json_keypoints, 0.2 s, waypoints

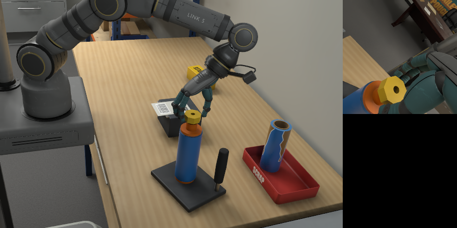R 393 -262 219, 0 0 -100, -100 -3 0, 46, tips 13 10 105, 21 69 106, 5 69 106. Base. Camera 71 -968 707, 30 79 -54, 95 -30 8
{"arm": {"points": [392.8, -262.3, 338.6, 426.5, -261.6, 218.8, 360.2, -263.4, 218.4], "thumb": [12.9, 9.8, 104.6], "index": [20.6, 68.5, 105.6], "middle": [5.1, 69.1, 105.6]}, "base": [0.0, 0.0, 0.000]}

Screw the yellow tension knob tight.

{"arm": {"points": [392.8, -262.2, 338.6, 427.5, -260.8, 218.8, 359.3, -263.9, 218.5], "thumb": [13.1, 8.9, 104.6], "index": [20.6, 69.4, 105.6], "middle": [5.0, 69.9, 105.6]}, "base": [0.1, 0.1, 0.000]}
